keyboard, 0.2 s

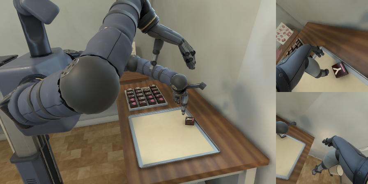R 82 194 606, 0 100 0, 100 0 5, 96, tips 15 -12 123, 21 106 124, 4 106 125, -13 107 122, -28 104 102. L 186 537 933, -1 100 0, -24 0 -97, 53, tips 15 -13 124, 24 -80 126, 7 -81 125, -10 -40 66, -21 -39 59. Camera 601, -4 41 91, 99 10 0

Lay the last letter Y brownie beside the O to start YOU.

L> d15 f4 s30 e2 x1
